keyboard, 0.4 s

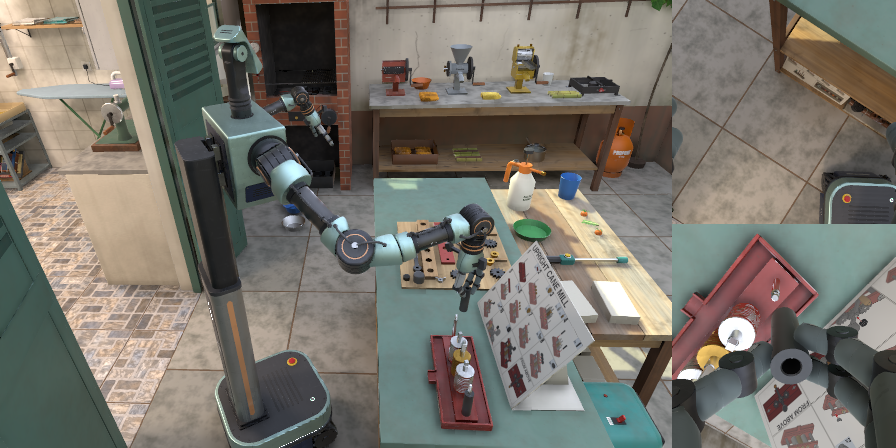R 335 862 993, 1 100 2, 75 -2 66, 12, tips 0 -14 144, 12 14 145, -12 16 146. L -85 791 2005, 39 90 20, 45 0 -89, 126, tips 0 75 145, 12 -74 147, -12 -74 147. Base. Camera 1100, -2 53 85, 100 4 0

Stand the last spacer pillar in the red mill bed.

R> a17 f16 w5 i1 e1 l2 x12 L> a1 r1 s1
